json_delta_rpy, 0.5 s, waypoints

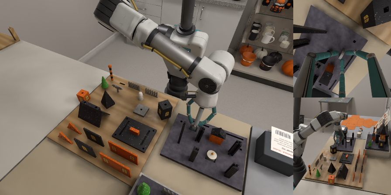R 408 197 53, 3 0 -100, -100 -3 -3, 25, tips 0 -19 200, 16 9 200, -16 9 199. Base. Camera 859 198 651, -60 -30 -74, -46 89 1

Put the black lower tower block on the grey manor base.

{"arm": {"position": {"x": -2.1, "y": -22.0, "z": 72.2}, "rotation": {"roll": -0.3, "pitch": 0.2, "yaw": 7.2}, "grip": 0.40, "thumb": {"thumb_x": 0.0, "thumb_y": -21.8, "thumb_z": 0.0}, "index": {"index_x": 19.3, "index_y": 11.1, "index_z": 0.0}, "middle": {"middle_x": -19.3, "middle_y": 11.0, "middle_z": 0.0}}}
